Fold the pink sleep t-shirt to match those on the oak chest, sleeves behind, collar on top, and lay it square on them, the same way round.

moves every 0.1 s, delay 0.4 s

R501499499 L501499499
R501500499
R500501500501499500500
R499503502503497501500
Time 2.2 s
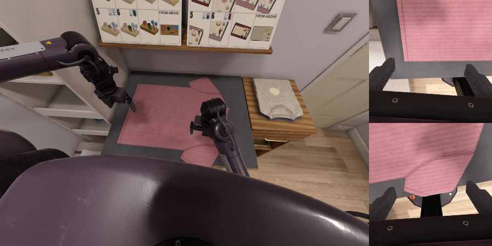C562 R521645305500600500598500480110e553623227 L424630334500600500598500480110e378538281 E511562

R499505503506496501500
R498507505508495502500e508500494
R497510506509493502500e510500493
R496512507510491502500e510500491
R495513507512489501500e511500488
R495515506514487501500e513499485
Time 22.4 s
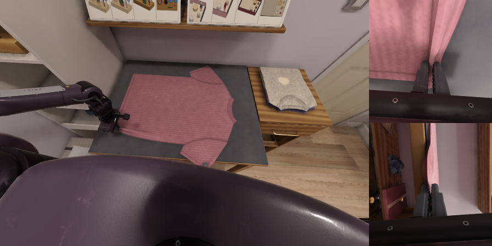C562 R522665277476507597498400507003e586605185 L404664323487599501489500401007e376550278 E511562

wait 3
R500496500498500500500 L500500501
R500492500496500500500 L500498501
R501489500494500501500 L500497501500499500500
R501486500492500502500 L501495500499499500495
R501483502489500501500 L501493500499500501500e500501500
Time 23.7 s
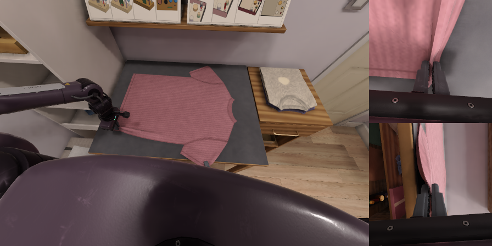C562 R522658277476520595500402521003e593599184 L404662324486599500489499401006e376550278 E511562

R502479514492500501500 L501492503498500501500
R502480515492500501500 L501493503498500501500
R503482517491500501500 L502493504498500500500
R503483518491500501500 L501493504498500500500
R502483519492500501500 L501494504498500500500
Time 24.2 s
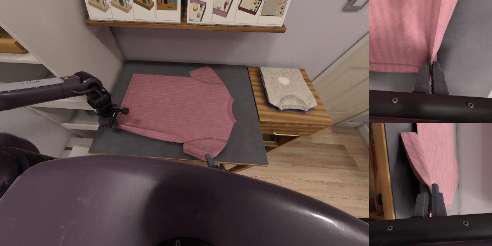C562 R523645283475539589502409541003e601593186 L404658326486599496489494401004e377550280 E511562

R503484521493500501500 L501494504498500500500
R503486523493500501500e506507523 L501494505498500501500
R502487523492500501500e509505529 L501495506498500501500
R503488524492500501500e508504529 L502495506498500500500
R503490525493499501500e505506527 L501496506498500500500
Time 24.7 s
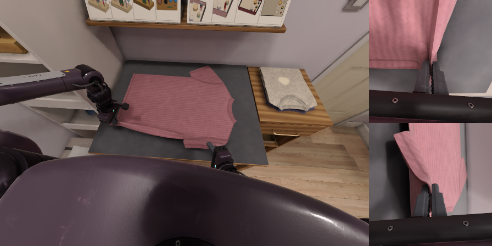C562 R524637293475551582503416554003e603595191 L405655328486599492489491401004e378549282 E511562

R502491524493499501500e501509527 L501496505
R503493523493500501500e498510533 L501496505498500501500
R504495524493500501500e492514539 L501497506
R504497526493500501500e480522541 L501498506498500500500
R504498526492500501500e472524542 L501498506498500500500
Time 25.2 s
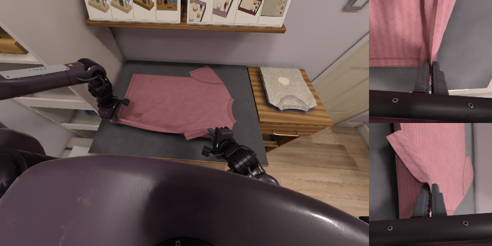C562 R525629308473563573504425566003e606600207 L405653332485598488490487401004e381548286 E511562

R503500526492500501500 L501498506498500500500
R503502526492500500500 L501499506498500500500
R503502526493499500500 L502500506498501501500
R503502527493499501500 L502500506498500501500
R503504526493500501500e492492537 L501500506498500500500e511498512
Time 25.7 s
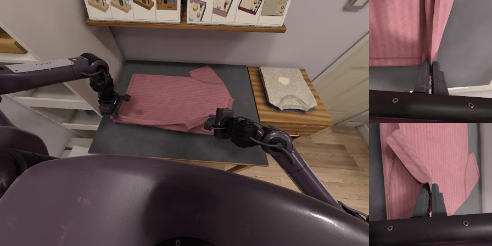C563 R527627323473571565506434574003e596609229 L405652336485598485490483402004e384548291 E511562

R503505525493500501500e499486535 L501500506498500500500
R503506525494500500500e502483532 L501500506498500500500
R504508524494500500500e502483529 L501501505498500500500
R504509523494500501500e497486526 L501502505498500501500
R503510522494500501500 L502503504498500501500
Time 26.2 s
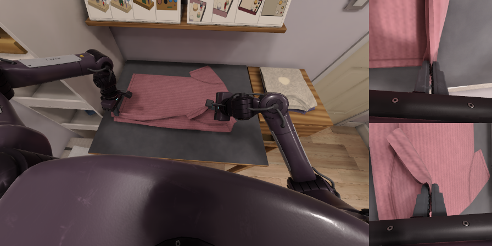C563 R528628337472578556506443582003e590608245 L406652339484597481489479403004e388548295 E511562

R503511522494500501500 L502503504498500500500
R503513520494500501500 L501503504498500500500
R503514518494500500500 L501503504
R503515517495500500500 L501503503498500501500
R503515516495500501500 L501504503
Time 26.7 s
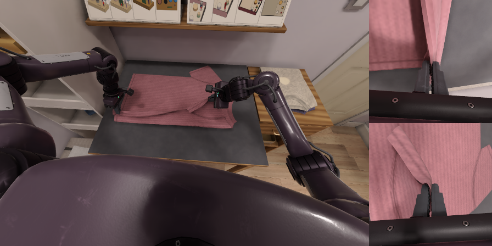C563 R530634352471584545507455589003e588600262 L406654343484596477490475404004e394549300 E511562

R503516514494501501500 L501505503498500500500
R502517512494500501500 L501504502498500500500
R502518510495500500500 L501504501498500500500
R502518508495500500500 L501505501498500500500
R501518506495500500500 L501505501498500501500
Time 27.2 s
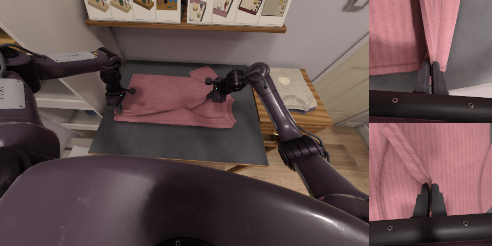C563 R531643363469588535507465594003e582595272 L407656346483595474490472405004e399551304 E511562

R502518505495501501500 L501505500498500501500
R502516503495501501500 L500504499
R501513501496500500500 L500503499499500500500
R500509499497500500500 L500502498
R501507498498500500500 L500501498499500500500
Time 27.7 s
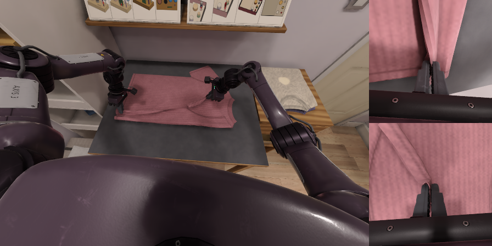C563 R532652368469591526507475596003e576591278 L407659347483594470490468406004e404554307 E511562

R501503498 L501500498
hold
hold
L500499498
hold
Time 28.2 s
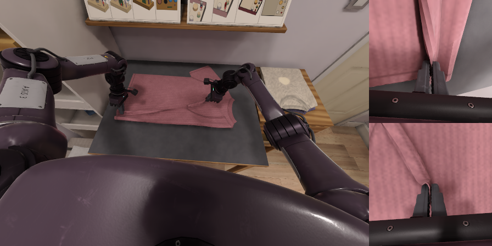C563 R532660369468593520508482598003e571587282 L407662347483593468490466406004e407556308 E511562

hold
R501498497 L500499497
hold
hold
R500499498
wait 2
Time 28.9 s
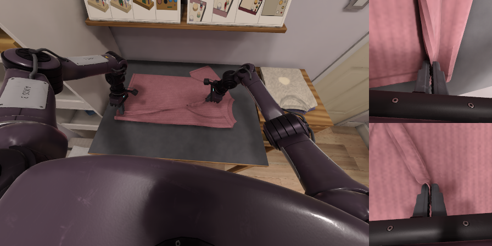C563 R532660369468593520508482598003e571587282 L407662347483593468490466406004e406556308 E511562

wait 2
R501499498500500500510 L500498498500500500510
R501499498500500500505 L500498499500500500505
R500499498500500500508 L501499499500500500508
hold
R501499498500500500509 L501499499500500501514
L501498501
R501498499500500500508 L501499501500500500510
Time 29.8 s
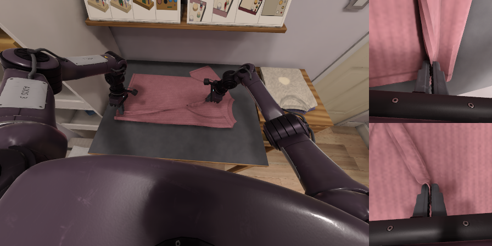C563 R532660369468593520508482598003e571587282 L406662347483593468490466406004e406556308 E511562

R501498501 L501499502
R500499502500500500508 L501499503500500500507
R501499502 L501499504
R501499503 L501499504
R501499505502500500500 L502499505
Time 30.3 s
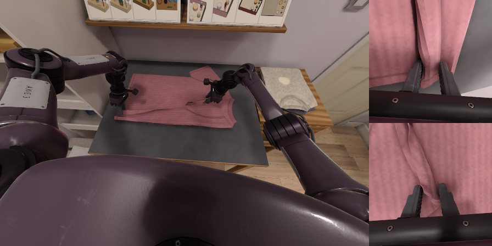C563 R532660369468593520508482598027e570586283 L407662348483593468490466406028e408557309 E511562

R501498505503500500500 L502499506500501500503
R502498505503500500500 L502499507
R502498507504500500503 L501499508
R501498507504500500500 L501498508
R501498507504500500504 L501498508
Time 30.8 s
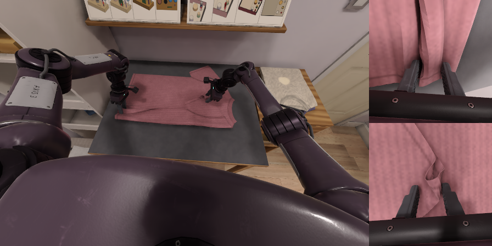C563 R532660372468593520508481598035e569584285 L407662351483593468490466406035e411558311 E511562

R501497506504500499500 L502497507
R502496505504500499500 L503496506500500500503
R502494505504500500500 L503494506
R502491505504500500500 L504491507e527508504
R501488505505500500500 L506488506
